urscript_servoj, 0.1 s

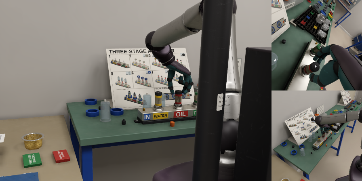R joints 22 24 24 87 -47 82 111, 522 -149 120, 0 -1 -100, -15 -99 1, 37, tips 15 21 124, 24 73 125, 7 73 125, -10 41 59, -22 40 54. Torso joints 584. Base. Camera -508 519 409, 88 -41 -23, -41 -91 2
servoj([0.3804, 0.4175, 0.4132, 1.5173, -0.8142, 1.4320, 1.9385])
rq_move(156)
set_thumb([0.015, 0.021, 0.124])
set_index([0.024, 0.073, 0.125])
set_middle([0.007, 0.073, 0.125])
set_ring([-0.010, 0.041, 0.059])
set_little([-0.022, 0.040, 0.054])
set_torso([0.584])
set_base([0.000, 0.000, 0.0000])

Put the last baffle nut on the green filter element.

servoj([0.3806, 0.4164, 0.4130, 1.5142, -0.8131, 1.4344, 1.9355])
rq_move(157)
set_index([0.024, 0.072, 0.125])
set_middle([0.007, 0.072, 0.125])
set_ring([-0.010, 0.040, 0.063])
set_little([-0.022, 0.040, 0.057])
set_base([0.000, 0.000, 0.0002])
